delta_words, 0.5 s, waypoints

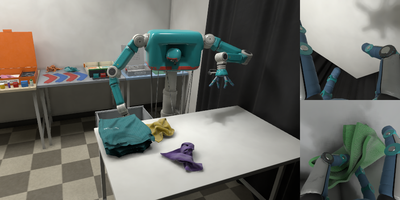R -122 930 1594, 35 93 13, 87 -37 34, 6, tips 0 -9 120, 75 0 122, 0 10 121, -75 0 122. L 538 517 1520, 6 94 -33, -26 34 90, 60, tips 0 37 123, 95 0 110, 0 -37 123, -95 0 110. Base. Camera 1615, 1 39 92, 100 -3 0

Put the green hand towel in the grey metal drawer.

R left 27 down 26 near 13 tipaway 1 tipright 2 close 6t500517488i500500500m500473479r500500500 L right 0 open 1t500500500i502500498m500500500r498500499 B500500500
